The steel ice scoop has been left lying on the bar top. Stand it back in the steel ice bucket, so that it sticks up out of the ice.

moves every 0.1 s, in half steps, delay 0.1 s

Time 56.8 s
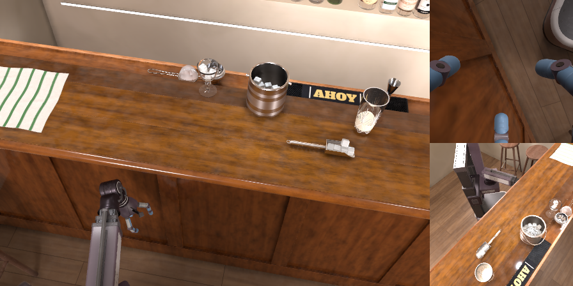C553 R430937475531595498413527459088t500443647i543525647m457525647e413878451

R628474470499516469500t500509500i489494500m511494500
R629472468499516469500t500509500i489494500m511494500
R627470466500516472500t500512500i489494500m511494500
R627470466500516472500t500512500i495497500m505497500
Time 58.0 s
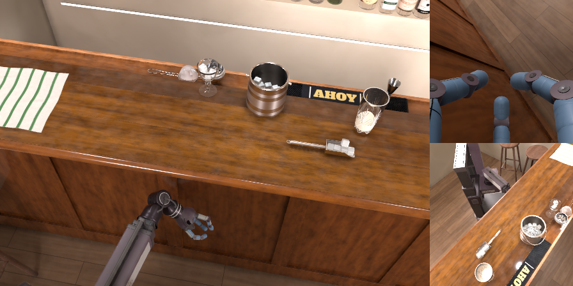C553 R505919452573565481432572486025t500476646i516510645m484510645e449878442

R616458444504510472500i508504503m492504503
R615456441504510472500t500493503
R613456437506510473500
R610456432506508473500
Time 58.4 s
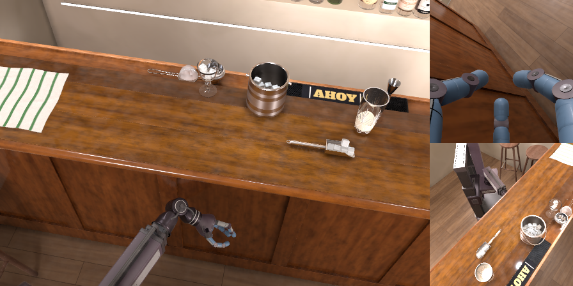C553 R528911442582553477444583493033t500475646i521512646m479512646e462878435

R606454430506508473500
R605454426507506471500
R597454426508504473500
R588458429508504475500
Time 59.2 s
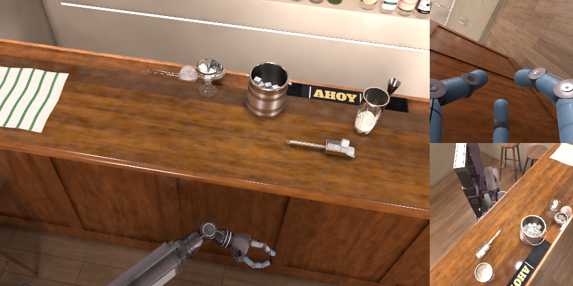C553 R562896416593528475472596505034t500475646i522512646m478512646e485878417

R522486475503500492500
hold
hold
hold
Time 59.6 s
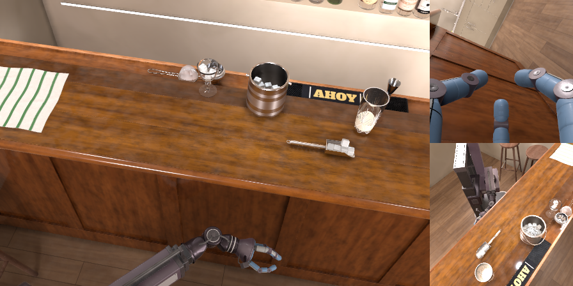C553 R565893412594524476477597506034t500475646i522512646m478512646e488878412

hold
R500496500
R502488500e502488502
R502480500e502480502
R500472500e500472502
R500464500e500464500
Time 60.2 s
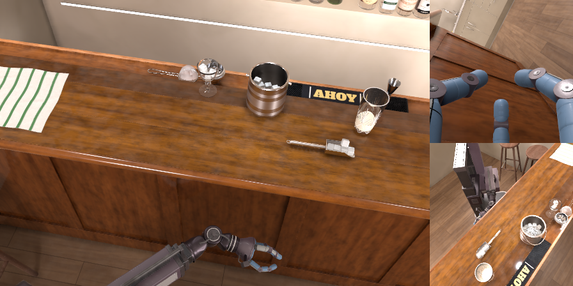C553 R566891412594524476477597506034t500475646i522512646m478512646e488877412

R500456500e500456500
R500448500e500452502
R500442500e498450502
R500434500e498448502
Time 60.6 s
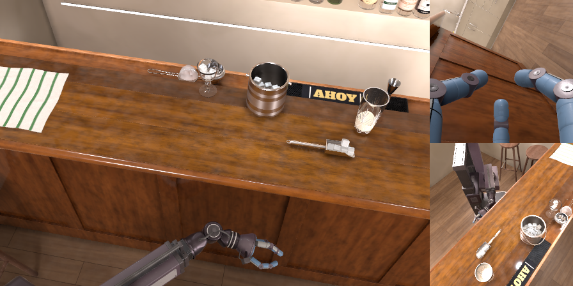C553 R566883412594524476477597506034t500475646i522512646m478512646e488869412

R500436500e498448502
R500440500500500502500e498448502
R500442500e500448502
R500442500e500448502
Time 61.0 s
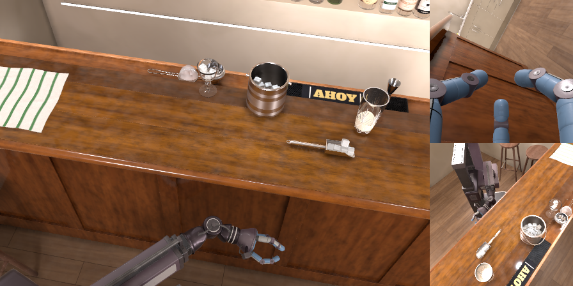C553 R566872412594523476478597506034t500475646i522512646m478512646e488859412

R500444500e500448500
R500442500e500448500
R500442500e500448500
R500440500e500448500
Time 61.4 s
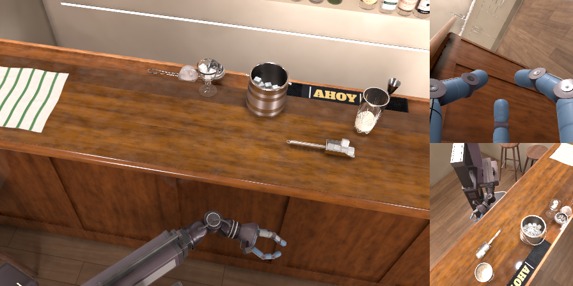C553 R566862412594523476478597506034t500475646i522512646m478512646e488849412

R500444500e500448500
R500444500e500448500
R500444500e500448500
R500442500e500448500
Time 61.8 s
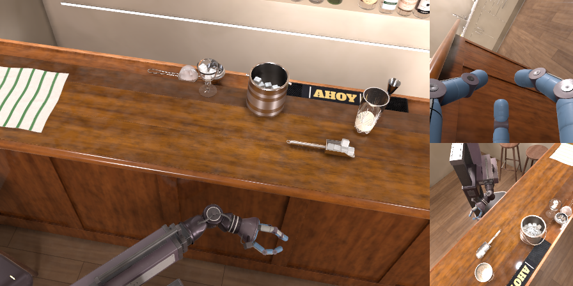C553 R566852412594523476478597506034t500475646i522512646m478512646e488839412

R500442500e500448500
R500442500e500448500
R500442500e500448500
R500442500e500448500
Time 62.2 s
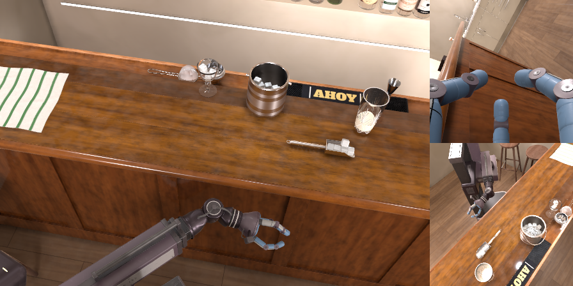C553 R566842412594522476478597506034t500475646i522512646m478512646e488829412

R500442500e500448500
R498444500e500448500
R498442500e500448502
R500444500e500448502
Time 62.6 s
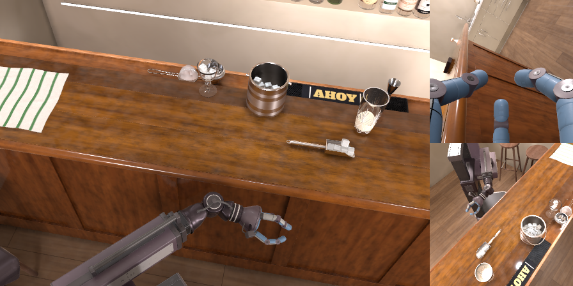C553 R566832412594523476478597506034t500475646i522512646m478512646e488819412

R500444500e500448502
R500444500e500448502
R500442500e500448500
R500442500e500448502
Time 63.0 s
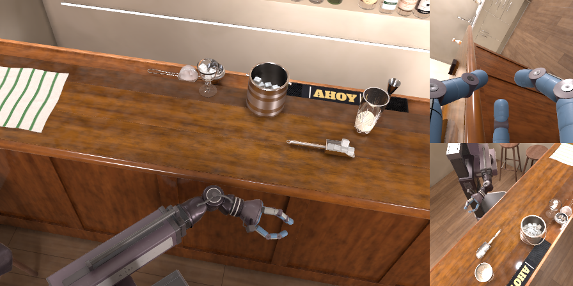C553 R566822412594523476478597506034t500475646i522512646m478512646e488809412

R500444500e500448502
R500444500e500448502
R500446500e500448500
R500452500e502448500
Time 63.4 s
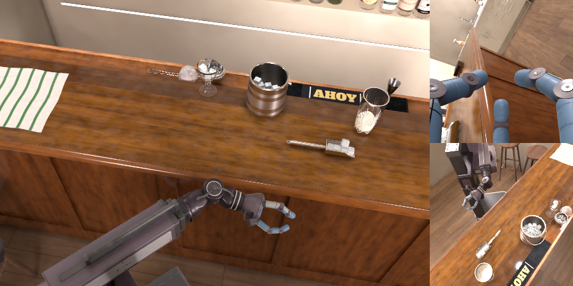C553 R566812412594523476478597506034t500475646i522512646m478512646e488799412

R500460500e502454500
R500468500e502466500
R500480500e500478502
R500488502e500488502
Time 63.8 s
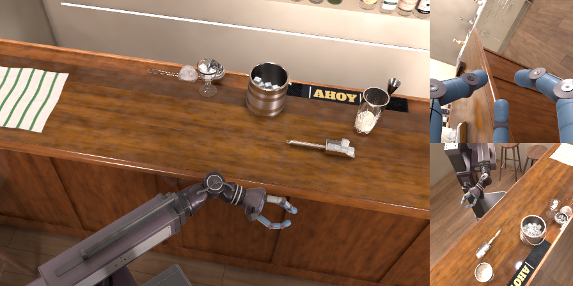C553 R566805412594524476477597506034t500475646i522512646m478512646e488790412

hold
hold
hold
R508500515
R519500533
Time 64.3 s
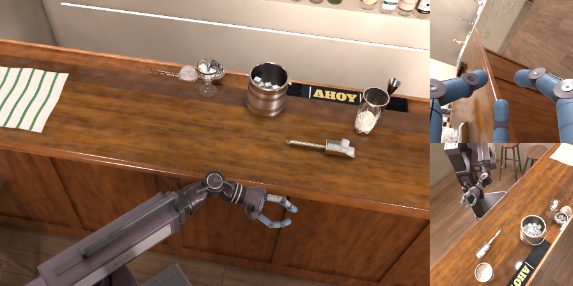C553 R566804412594524476477597506034t500475646i522512646m478512646e488789413

R533500560498498500500
R544502580498496502500
R553502600
R559502611500496502500
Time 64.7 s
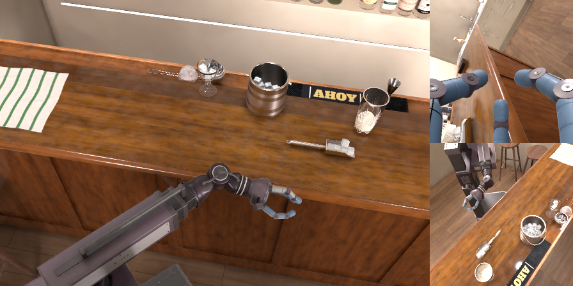C553 R571804422594524477476597505034t500475646i522512646m478512646e493789421

R564500620500496500500
R564500620500494500500
R564498622498494500500
R564498622
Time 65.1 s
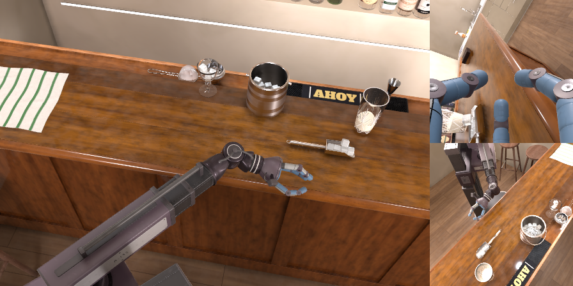C553 R582804443595525479476597504034t500475646i522512646m478512646e505789440

R564500622
R562502619500498500500
R562504609502498502500
R557506598
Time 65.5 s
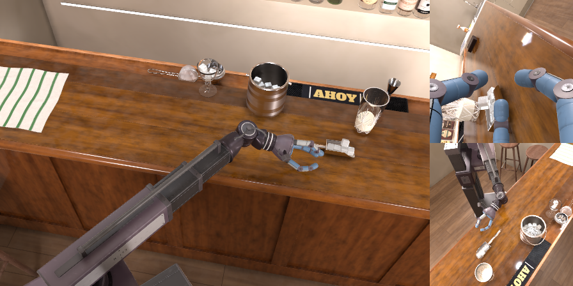C553 R592804463595525480475597503034t500475646i522512646m478512646e518789461

R550508581504498503500
R541508563503498505500
R530508543
R520506529502500502500
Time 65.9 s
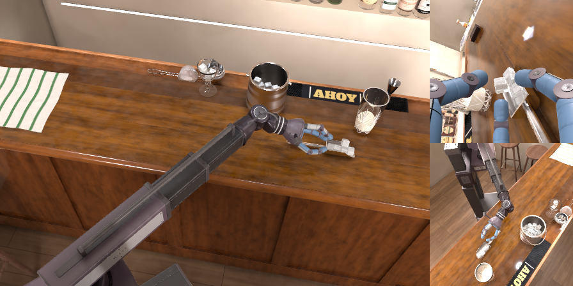C553 R603805481595527481474596504034t500475646i522512646m478512646e528789476

R512504516
hold
hold
hold
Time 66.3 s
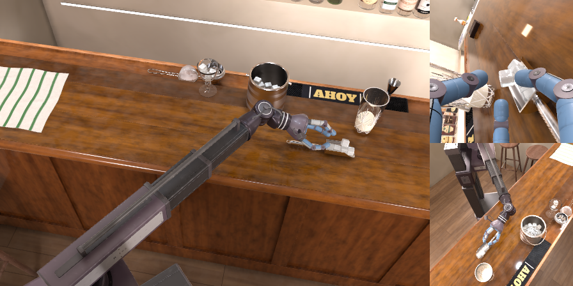C553 R606806487594528482472596505034t500475646i522512646m478512646e531789480

R494508501501500504500
R488518502503500509500
R481530503504500515500
R477538504505500519500
